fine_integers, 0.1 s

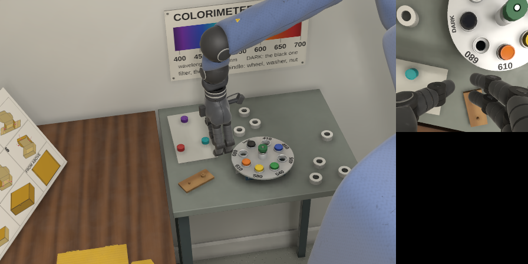R 715 60 83, -1 0 -100, -99 15 1, 22, tips 0 -23 177, 15 21 178, -15 22 178. Camera -438 681 1226, 69 -33 -64, -47 -88 -5
71499,5987,8305,20382,-23751,-87,2163,0,-2263,17676,1517,2144,17795,-1517,2155,17787

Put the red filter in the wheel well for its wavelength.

76726,8881,7178,20412,-23937,22,2149,0,-2274,17673,1517,2108,17786,-1517,2169,17782
